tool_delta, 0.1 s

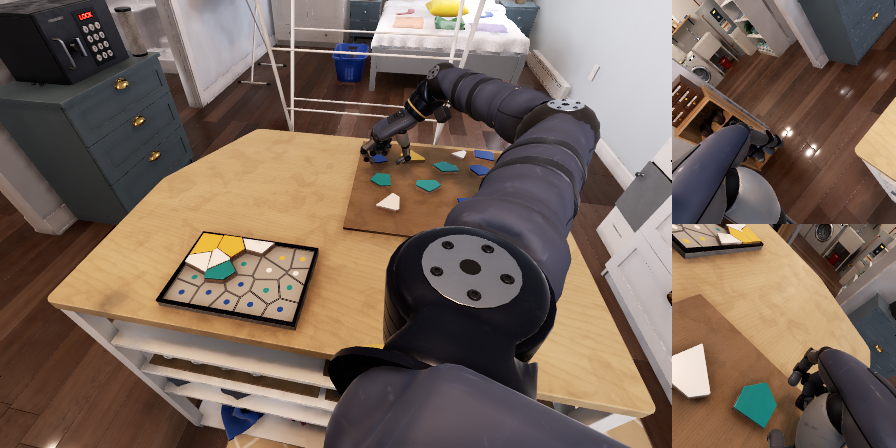R 123 443 671, 0 100 0, -100 0 0, 32, tips 16 14 109, 16 80 109, 6 43 74, -10 41 66, -22 39 59. L -487 264 196, -1 100 0, 88 1 -48, 96, tips 15 12 123, 21 -106 124, 4 -106 125, -13 -107 122, -28 -104 102. Base. Head -61 44. Camera 496, 0 70 72, 100 0 0

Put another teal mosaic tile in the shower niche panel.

R510505509500500500500t500500500i500500500m500500500r500500500l500500500 L500500500 B500500500 E500500
